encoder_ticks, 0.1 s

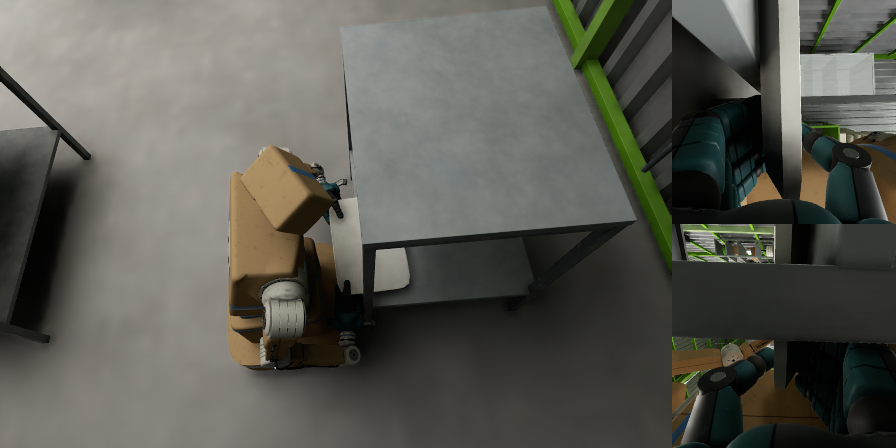R joints -3 3 71 97 -87 50, 272 -12 299, 12 99 1, 2 0 -100, 26, tips 0 -23 180, 43 28 183, 14 28 183, -14 28 183, -43 28 183. L joints 4 32 38 -49 103 -145, 280 319 298, 35 -94 2, -1 2 100, 26, tips 0 23 180, 43 -28 184, 14 -28 184, -14 -28 184, -43 -28 184. Torso joints 131. Camera 275 -513 1951, -1 43 -90, 99 -12 -7
2016,2087,2861,3157,1060,2619,26,0,-23,180,43,28,183,14,28,183,-14,28,183,-43,28,183,2098,2407,2480,1486,3223,397,26,0,23,180,43,-28,184,14,-28,184,-14,-28,184,-43,-28,184,131

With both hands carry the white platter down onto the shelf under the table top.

2014,2084,2865,3151,1063,2620,28,0,-24,180,43,30,183,14,31,183,-14,30,183,-43,30,183,2091,2409,2493,1485,3213,400,28,0,24,180,43,-29,184,14,-29,184,-14,-29,184,-43,-29,184,131
